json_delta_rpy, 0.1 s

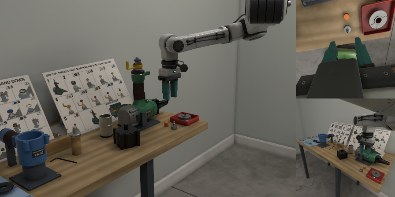R 772 18 151, -1 0 -100, 23 -97 0, 41. Camera -342 912 555, 79 -55 -28, -58 -81 -3

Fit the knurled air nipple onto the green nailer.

{"arm": {"position": {"x": -3.7, "y": -2.1, "z": -21.5}}}
